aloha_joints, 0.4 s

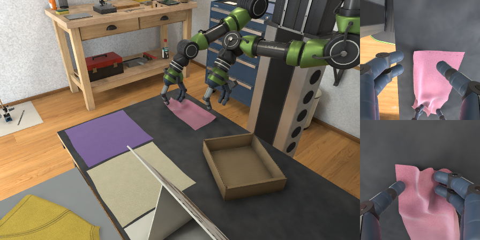R joints 4 -26 97 8 -31 169, 329 -231 18, 0 0 -100, -100 -3 0, 43, tips 0 -31 146, 12 29 146, -12 30 147. L joints -66 -16 102 -37 -77 -101, 253 -23 86, -4 0 -100, 99 12 -4, 49, tips 0 34 146, 12 -33 147, -12 -32 147. Torso joints 820. Base. Camera 826 645 617, -43 -70 -58, -86 51 1
[-1.159, -0.272, 1.780, -0.651, -1.344, -1.769, 0.39, 0.000, 0.034, 0.146, 0.012, -0.033, 0.147, -0.012, -0.032, 0.147, 0.074, -0.459, 1.695, 0.138, -0.547, 2.941, 0.34, 0.000, -0.031, 0.146, 0.012, 0.029, 0.146, -0.012, 0.030, 0.147, 0.820, 0.000, 0.000, 0.000]

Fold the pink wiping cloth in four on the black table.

[-1.159, -0.272, 1.780, -0.651, -1.344, -1.770, 0.40, 0.000, 0.034, 0.146, 0.012, -0.033, 0.147, -0.012, -0.033, 0.147, 0.078, -0.471, 1.695, 0.147, -0.536, 2.932, 0.46, 0.000, -0.037, 0.146, 0.012, 0.041, 0.147, -0.012, 0.036, 0.147, 0.820, 0.000, 0.000, 0.000]
